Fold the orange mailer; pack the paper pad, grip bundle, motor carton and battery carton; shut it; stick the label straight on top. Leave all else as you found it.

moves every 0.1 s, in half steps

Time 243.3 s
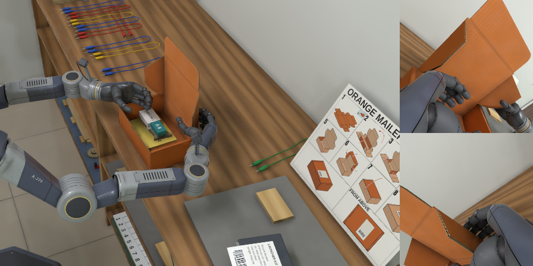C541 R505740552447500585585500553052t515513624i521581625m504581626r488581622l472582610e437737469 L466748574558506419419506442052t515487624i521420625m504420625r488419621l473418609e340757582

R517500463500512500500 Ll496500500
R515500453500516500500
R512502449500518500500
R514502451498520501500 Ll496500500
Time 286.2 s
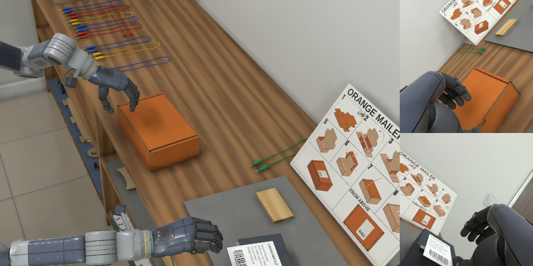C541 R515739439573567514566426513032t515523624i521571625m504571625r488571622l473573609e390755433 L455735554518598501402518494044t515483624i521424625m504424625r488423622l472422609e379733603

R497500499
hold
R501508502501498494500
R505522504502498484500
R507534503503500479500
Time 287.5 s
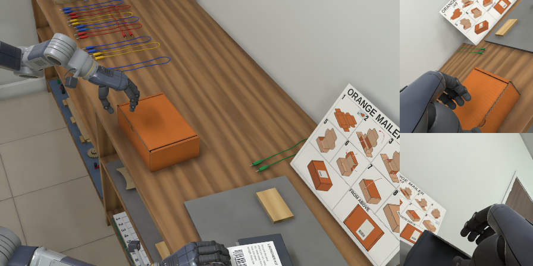C541 R523756440591537518536407507032t515523624i521571625m504571625r488571622l473573609e393756443 L455735554518598501402518494044t515483624i521424625m504424625r488423622l472422609e379733603

R528500506
R528500506
R529500508
R525500505
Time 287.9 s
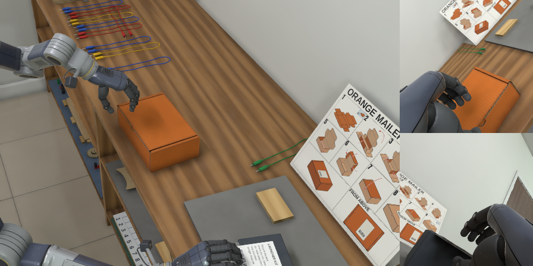C541 R530756441591537518536407507032t515523624i521571625m504571625r488571622l473573609e400753443 L455735554518598501402518494044t515483624i521424625m504424625r488423622l472422609e379733603

R512500504
hold
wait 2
R499498498
R499498498
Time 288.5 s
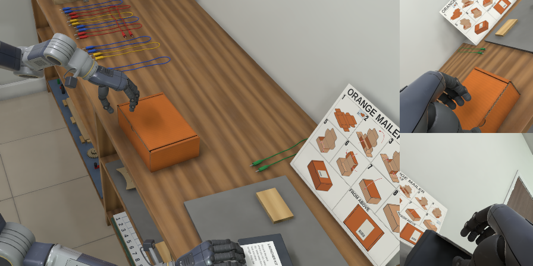C541 R531757442591537518536407507032t515523624i521571625m504571625r488571622l473573609e402753443 L455735554518598501402518494044t515483624i521424625m504424625r488423622l472422609e379733603

hold
hold
Rt500505500i500495500m500496500r500495500l500495500
R497498499
Ri500495500m500496500r500495500l500495500
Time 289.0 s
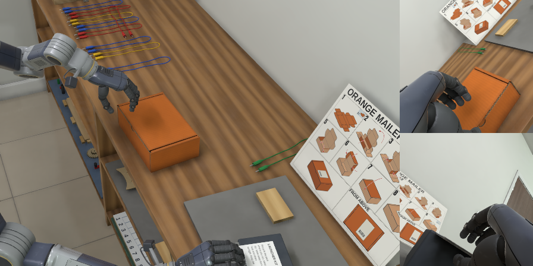C541 R531757442591537518536407507025t515527624i521566625m504567625r488567622l473569609e402753443 L455735554518598501402518494044t515483624i521424625m504424625r488423622l472422609e379733603

R497498499t500504500i500495500m500496500r500495500l500495500
Rt500504500i500495500m500496500r500495500l500495500
Ri500495500m500496500r500495500l500495500
Rt500504500i500495500m500496500r500494500l500495500
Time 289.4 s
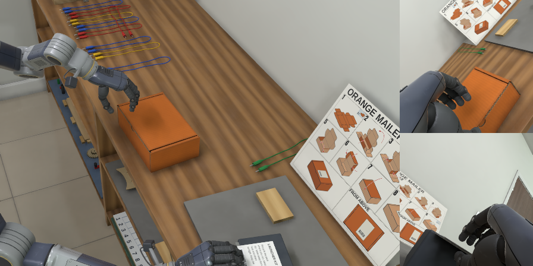C541 R531757441591537518536407507016t515531624i521561625m504563625r488561622l473563609e402753443 L455735554518598501402518494044t515483624i521424625m504424625r488423622l472422609e379733603

Rt500504500i500495500m500496500r500495500l500496500
Rt500504500i500495500m500496500r500494500l500495500
Rt499504500i500494500m500496500r500494500l500496500
Rt499504500i500494500m500496500r500494500l500496500
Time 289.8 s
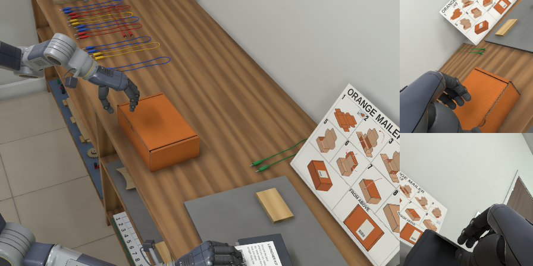C541 R531757441591537518536407507005t515536624i521555626m504558625r488554622l473558609e402753443 L455735554518598501402518494044t515483624i521424625m504424625r488423622l472422609e379733603

Rt500504500i500495500m500496500l500495500
Rt500505500m500496500
Rt501500500m500495500l500497500
Rt500501499i500497499m500498500r500499500l500498500
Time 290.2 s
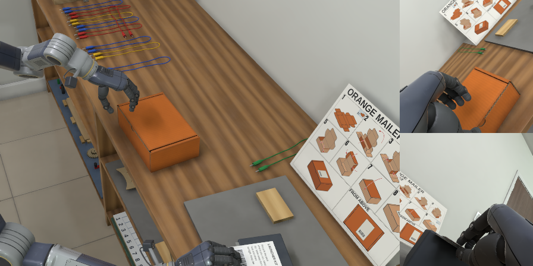C541 R531756441591537518536407507000t515537625i521552626m504553625r488551622l473554609e401753443 L455735554518598501402518494044t515483624i521424625m504424625r488423622l472422609e379733603

Rt501509497i499493497m500500499r500495499l500495500
Rt502517494i499490496m500499498
Rt502522492i498488495m500497498r500497498
Rr501496498
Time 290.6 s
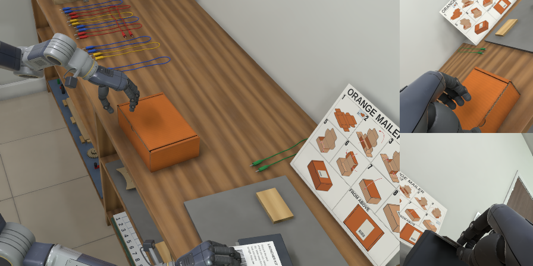C541 R531756442591537518536407507000t515540624i520552626m504552624r487551622l473549609e402753443 L455735554518598501402518494044t515483624i521424625m504424625r488423622l472422609e379733603

Ri499487495r501495498
Rr501495498
hold
hold
R498492501
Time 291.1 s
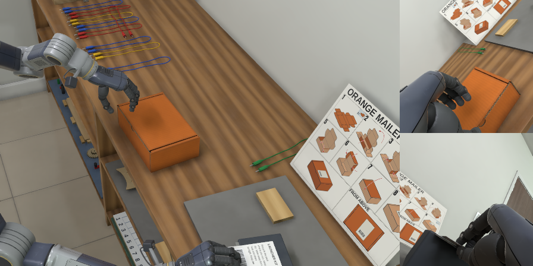C541 R531756441591537518536407507000t515540624i523551626m504552624r487550622l473549609e402753443 L455735554518598501402518494044t515483624i521424625m504424625r488423622l472422609e379733603

R498482501
R501478502
R501476502
R501476502499500503500
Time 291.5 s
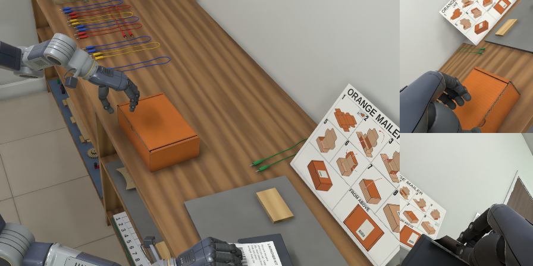C541 R532753442591537518536407507000t515541624i523551626m504552624r488547621l473549609e401753443 L455735554518598501402518494044t515483624i521424625m504424625r488423622l472422609e379733603

R503474501
R504472502499500503500
R506470501499500503500t502517493m500495497
R507468500499500503500
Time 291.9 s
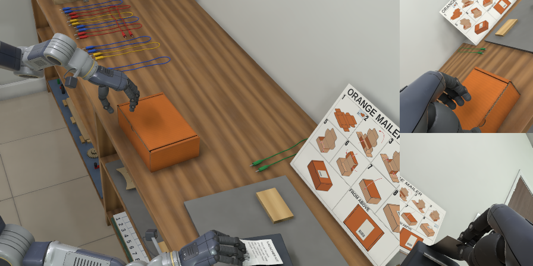C541 R533747442590540518539408508000t515541624i523550626m504553625r488546620l473549609e402752441 L455735554518598501402518494044t515483624i521424625m504424625r488423622l472422609e379733603

R510468501499500506500
R512466504499500506500e512490478
R511464502498500504500e513488475
R507458503499500503500e511488476
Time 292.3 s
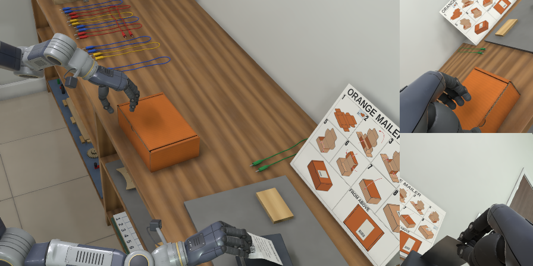C541 R536741442588543518542410509000t515541624i523550626m503553624r488546620l473549609e404750437 L455735554518598501402518494044t515483624i521424625m504424625r488423622l472422609e379732603

R500448500e506490472
R483450496e492496462
R463456491498500501500e474500452
R431470485499500503500e444506443
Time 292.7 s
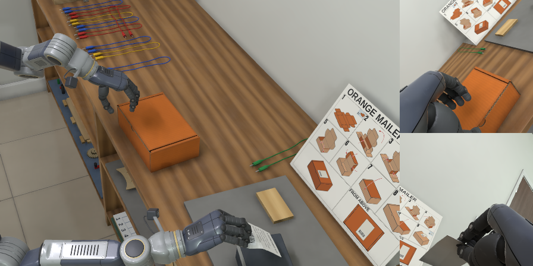C541 R533731442588544517543410509000t515541624i523550626m503553624r488546620l473549609e402749429 L455735554517598501402517494044t515483624i521424625m504424625r488423622l472422609e379733603

R404482481500500504500
R393490481
R398490482499500503500t502516493i497487494m501494497
R438494492
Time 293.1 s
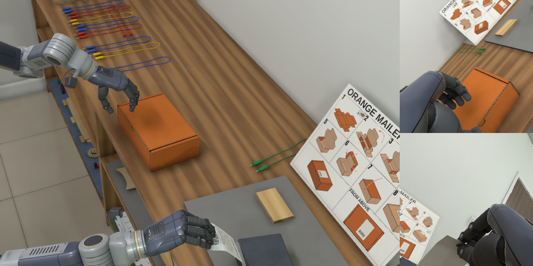C541 R511728437587546516545411509000t515541624i523550626m504553624r488546620l473549609e382752420 L455735553518598501402518494044t515483624i521424625m504424625r488423622l472422609e379733603

R480498499501498502500
hold
R500500500
R494498506 L498498501
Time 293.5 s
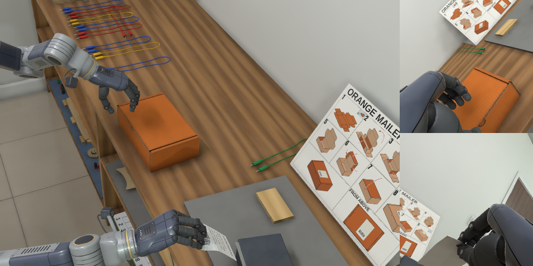C541 R509728437587547517546411509000t515541624i522550625m504553624r488546620l473549609e381753421 L456736554517598501402517494044t515483624i521424625m504424625r488423622l472422609e379732603

R487500542500498500500 L501498509500504500500
R479502582500494500500 L506498517501508502500
R475502602500492500500 L509500521499508503500
R475502604500492500500 L507500522499508503500
